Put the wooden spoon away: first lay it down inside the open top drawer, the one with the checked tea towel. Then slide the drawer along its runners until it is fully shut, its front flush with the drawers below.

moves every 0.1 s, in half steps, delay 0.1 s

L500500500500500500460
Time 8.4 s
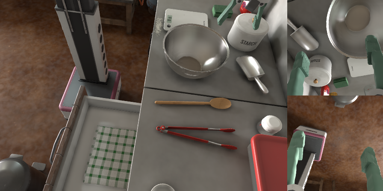C558 R349650337500600500401500513100e360600397 L585611390500600500401500513100e540550433

L495502495500494500460
L488508489499486498460
L484512482499478498460
L479514476499470498460
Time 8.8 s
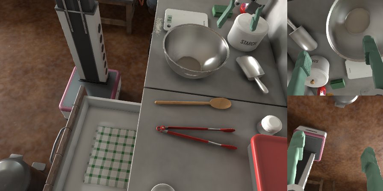C558 R349650337500600500401500513100e360600397 L584613389501600499400501505088e540550434

L476518472497466497466
L476520472497464495500
L476518472497464495500
L476518472497466497500
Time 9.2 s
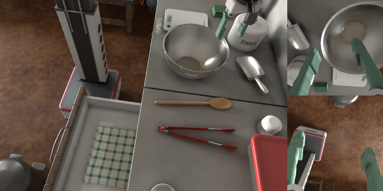C558 R349650337500600500401500513100e360600397 L578617382504600498402504479052e540552434

L476520472499466498500
L476518472499466498500
L476518472497466497500
L476518472497464497500
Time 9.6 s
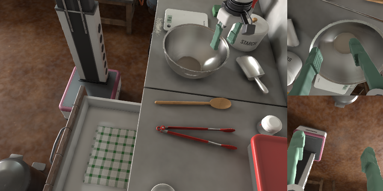C558 R349650337500600500401500513100e360600397 L573621376507600498411505455050e541559433

L476518472497464495500
L476518472499466496500
L476520472499466498500
L476520472497466497500
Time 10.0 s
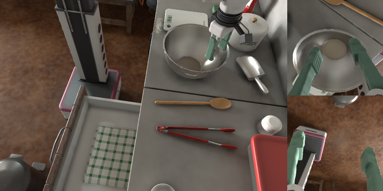C558 R349650337500600500401500513100e360600397 L568625370510599499426507433050e539569429

L476518472497466495500
L475518474497464495500
L475518474499464498500
L475518474499466498500
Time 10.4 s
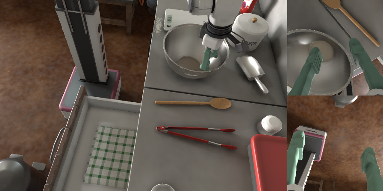C558 R349650337500600500401500513100e360600397 L562629364513599500447507415050e535579423

L476520472497466495500
L476520472497466495500
L476518472497466497500
L475518474499466498500
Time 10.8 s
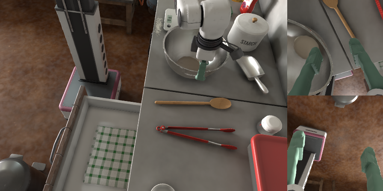C558 R349650337500600500401500513100e360600397 L558633358515599502468507405050e529587416

L477516476499468496500
L481514477499474496500
L484512482499480498500
L488508489499484498500
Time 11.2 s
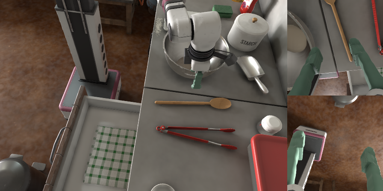C558 R349650337500600500401500513100e360600397 L552637352517598505494506400050e522592408

L493504494499490498500
hold
hold
hold
hold
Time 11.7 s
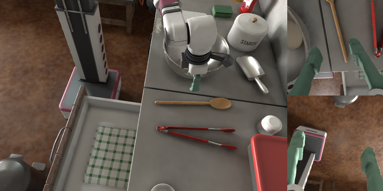C558 R349650337500600500401500513100e360600397 L551638351517598505500505400050e520593405

L500500500
R500508500e500510500 L500508500e500508500
R500522502e500524500 L500522500e500522500
R500538502e500536500 L500536500e500534500
R500548500e500540500 L500548500e498542500
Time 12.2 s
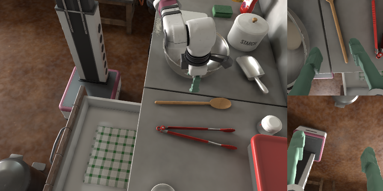C558 R349653337500600500401500513100e360602397 L551640351517598505500505400050e520595405

R500548498e500540500 L500548500e498542500
R500544498e500540500 L500544500e498542500
R500540500e500540500 L500540500e500540500
R500538502e500540500 L500538500e500538500
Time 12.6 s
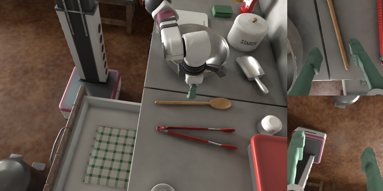C558 R349662337500600500401500513100e360611397 L551649351517598505500505400050e519605405

R500536502e500540500 L500536500e502538500
R500538500e500540500 L500538500e502538500
R500540500e500540500 L500540500e500540500
R500540500e500540500 L500540500e500540500
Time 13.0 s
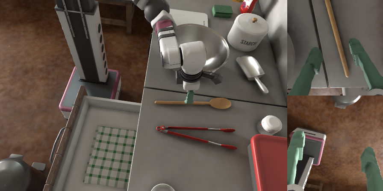C558 R349672337500600500401500513100e360620397 L551659351517598505500505400050e519614405

R500534500e498540500 L500536500e502538500
R498524500e498538500 L500524502e506532501
R498510500
L500500502
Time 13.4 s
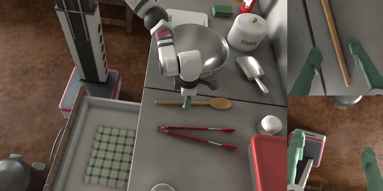C558 R349680337500600500401500513100e360629397 L551667351517598505500505400050e520622405

hold
hold
hold
L500502500500500500490
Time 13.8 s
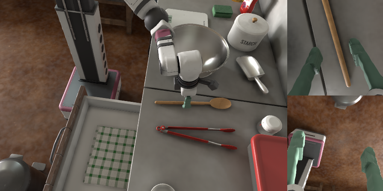C558 R348679337500600500401500513100e360629397 L551667351517598505500505400050e520622405

L500506500
L500510500500498500500
L500510498
L500510498500498500500
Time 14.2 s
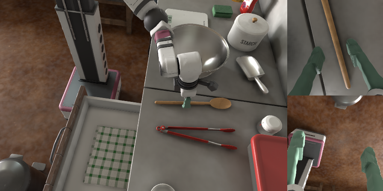C558 R348680337500600500401500513100e360629397 L551668351517598505501505400040e519623405

L499512498
L499512498
L500512500
L500510500
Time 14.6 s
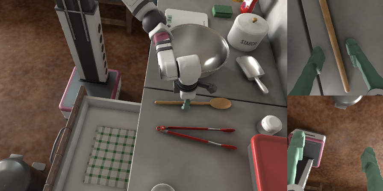C558 R348680337500600500401500513100e360629397 L551671350517598505501505400040e518623404

L500510500
L500510500
L500512500
L500512500
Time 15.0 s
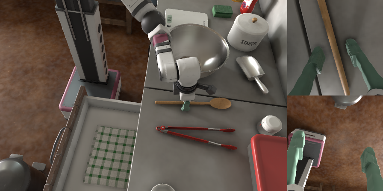C558 R348680337500600500401500513100e360629397 L551673350517598505501505400040e517624404

L498510500
L500500500
hold
hold
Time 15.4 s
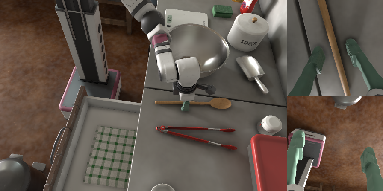C558 R348680337500600500401500513100e360629397 L551673351517598505501505400040e517625404

hold
hold
hold
L498502500500498500460
L498506500
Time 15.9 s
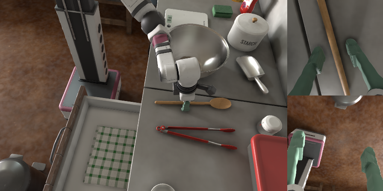C558 R348680337500600500401500513100e360629397 L551674350517598505501505400040e517625404

hold
hold
hold
hold
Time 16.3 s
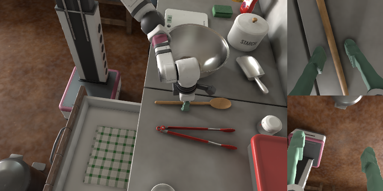C558 R348680337500600500401500513100e360629397 L551674350518598504502504400031e517625404

hold
hold
hold
hold
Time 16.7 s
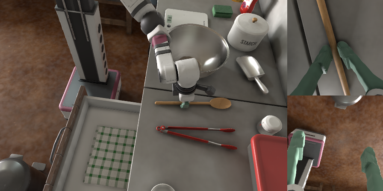C558 R348680337500600500401500513100e360629397 L551674350517598505502505400010e517625404

hold
L500478500
L499454498
L486434488
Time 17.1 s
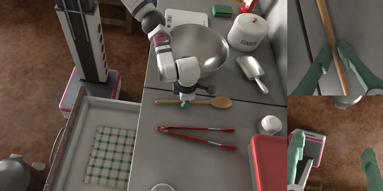C558 R349680337500600500401500513100e360629397 L551671350517598505502505400010e517624404

L470426478500504500500
L450450468500516500500
L438482458500530498500
L433498455499536498500
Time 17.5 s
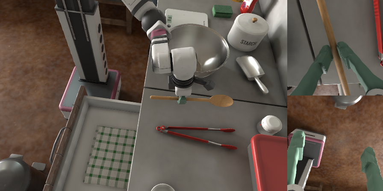C558 R349680337500600500401500513100e360629397 L543659345518598503494505400010e517621401

L433500455499536498500
L433500455499536498500
L433500455499536498500
L432500457499536498500
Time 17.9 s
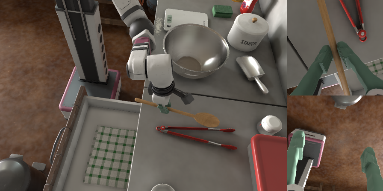C558 R348680337500600500401500513100e360629397 L528659335520598497466504406010e507625394

L432500457499536498500
L433498455499534498500
L433498455499534498500
L433500455499536498500
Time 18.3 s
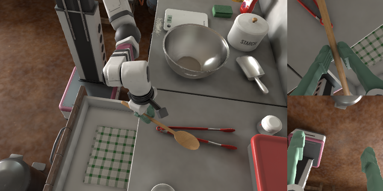C558 R349680337500600500401500513100e360629397 L513659325520597491443505418010e495626388

L435500456497536497500
L434500458497536497500
L432502459499536498500
L430516467498536500500
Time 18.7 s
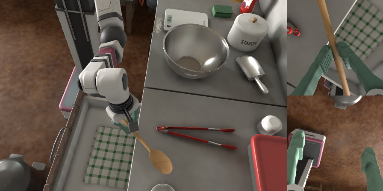C558 R348680337500600500401500513100e360629397 L498659315519597484422505437010e483625383

L429534477500536500500
L437560495502534500500
L449578515502534500500
L458588529503534503500
